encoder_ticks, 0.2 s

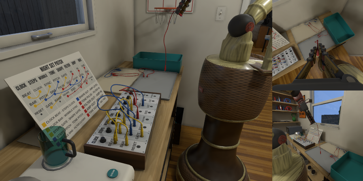R joints -12 -50 41 111 -29 64 -110, 369 -49 1295, 34 -37 -86, -74 -67 0, 8. Torso joints 285. Base. Camera 687 1012 1318, -7 -90 -42, -100 8 0
1909,1482,2518,3316,1718,2774,796,8,285,0,0,2048

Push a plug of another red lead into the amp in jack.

1909,1482,2518,3316,1719,2774,795,0,285,0,0,2048
